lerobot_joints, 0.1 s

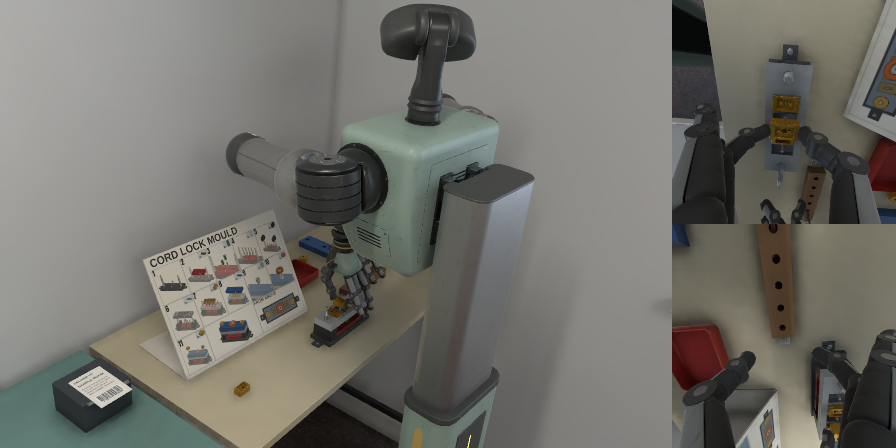R joints 85 50 -119 116 -61 -17 -33, 401 -257 93, 0 0 -100, -100 -9 0, 66, tips 0 -43 145, 23 101 131, 0 41 147, -23 102 130. L joints 83 -13 -115 98 -67 -9 26, 302 -112 101, -3 0 -100, 99 10 -3, 29, tips 0 25 145, 23 -84 143, 0 -22 146, -23 -78 145. Torso joints 865. Base. Camera -600 1012 1018, 58 -69 -44, -74 -67 8
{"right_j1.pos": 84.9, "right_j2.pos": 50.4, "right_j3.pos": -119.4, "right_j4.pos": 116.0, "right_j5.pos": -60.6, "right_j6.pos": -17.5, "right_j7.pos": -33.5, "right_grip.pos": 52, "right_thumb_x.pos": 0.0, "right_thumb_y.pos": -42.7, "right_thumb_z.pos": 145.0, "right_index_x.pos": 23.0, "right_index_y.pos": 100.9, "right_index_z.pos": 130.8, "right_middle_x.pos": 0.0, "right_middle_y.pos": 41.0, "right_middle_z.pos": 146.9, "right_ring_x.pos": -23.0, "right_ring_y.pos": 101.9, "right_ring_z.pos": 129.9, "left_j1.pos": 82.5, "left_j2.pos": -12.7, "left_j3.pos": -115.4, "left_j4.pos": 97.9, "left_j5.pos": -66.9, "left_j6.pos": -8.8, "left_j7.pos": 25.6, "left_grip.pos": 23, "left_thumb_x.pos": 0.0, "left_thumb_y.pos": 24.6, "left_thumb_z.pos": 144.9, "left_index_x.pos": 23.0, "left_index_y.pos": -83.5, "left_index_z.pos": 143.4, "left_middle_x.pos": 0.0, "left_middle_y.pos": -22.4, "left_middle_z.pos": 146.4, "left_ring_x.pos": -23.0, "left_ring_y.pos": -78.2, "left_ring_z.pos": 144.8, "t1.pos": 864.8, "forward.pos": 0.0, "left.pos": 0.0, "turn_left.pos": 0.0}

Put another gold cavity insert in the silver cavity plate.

{"right_j1.pos": 84.9, "right_j2.pos": 50.4, "right_j3.pos": -119.4, "right_j4.pos": 116.0, "right_j5.pos": -60.6, "right_j6.pos": -17.4, "right_j7.pos": -33.5, "right_grip.pos": 53, "right_thumb_x.pos": 0.0, "right_thumb_y.pos": -42.6, "right_thumb_z.pos": 145.0, "right_index_x.pos": 23.0, "right_index_y.pos": 103.2, "right_index_z.pos": 128.5, "right_middle_x.pos": 0.0, "right_middle_y.pos": 41.3, "right_middle_z.pos": 147.0, "right_ring_x.pos": -23.0, "right_ring_y.pos": 102.8, "right_ring_z.pos": 129.4, "left_j1.pos": 82.1, "left_j2.pos": -12.8, "left_j3.pos": -115.8, "left_j4.pos": 97.5, "left_j5.pos": -66.5, "left_j6.pos": -9.2, "left_j7.pos": 25.2, "left_grip.pos": 12, "left_thumb_x.pos": 0.0, "left_thumb_y.pos": 17.1, "left_thumb_z.pos": 142.8, "left_index_x.pos": 23.0, "left_index_y.pos": -88.1, "left_index_z.pos": 139.3, "left_middle_x.pos": 0.0, "left_middle_y.pos": -11.4, "left_middle_z.pos": 143.1, "left_ring_x.pos": -23.0, "left_ring_y.pos": -78.3, "left_ring_z.pos": 144.7, "t1.pos": 864.8, "forward.pos": -0.1, "left.pos": -0.1, "turn_left.pos": 0.0}
